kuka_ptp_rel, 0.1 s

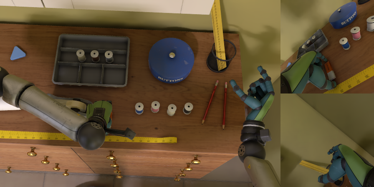R joints 82 47 -117 83 -67 -40 -110, 715 -197 183, 50 86 5, 86 -50 3, 55, tips 15 -1 125, 15 95 126, 6 44 74, -10 40 66, -21 39 60. L joints 53 34 -86 125 21 -109 112, 415 115 14, 0 0 -100, -87 -50 0, 51, tips 15 -2 124, 15 -92 125, 6 -44 74, -10 -41 66, -21 -39 59. Camera 215 -137 1035, 31 19 -93, 55 -84 1

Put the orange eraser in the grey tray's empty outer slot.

R: GRIP(54.3)
L: GRIP(43.1)
L: SET_thumb({thumb_x -0.1, thumb_y -4.5, thumb_z 0.0})
L: SET_index({index_x 0.0, index_y 5.5, index_z 0.0})
